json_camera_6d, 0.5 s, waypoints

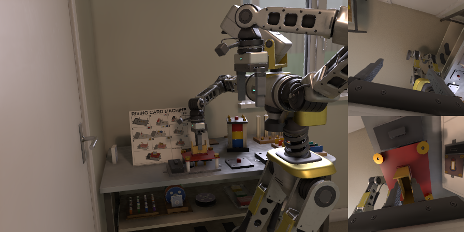R 123 150 1429, 8 99 7, -14 -5 99, 27. L 203 -46 779, 5 98 19, -15 -18 97, 110. Base. Camera 1293, -6 -98 -19
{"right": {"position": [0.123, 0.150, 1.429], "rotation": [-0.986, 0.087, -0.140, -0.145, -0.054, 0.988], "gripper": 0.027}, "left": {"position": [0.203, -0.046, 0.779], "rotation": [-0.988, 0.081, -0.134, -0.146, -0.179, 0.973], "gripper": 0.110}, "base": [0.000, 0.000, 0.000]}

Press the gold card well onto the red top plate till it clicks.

{"right": {"position": [0.125, 0.160, 1.426], "rotation": [-0.987, 0.082, -0.141, -0.153, -0.174, 0.973], "gripper": 0.000}, "left": {"position": [0.203, -0.046, 0.779], "rotation": [-0.988, 0.081, -0.134, -0.146, -0.179, 0.973], "gripper": 0.110}, "base": [0.000, 0.000, 0.000]}
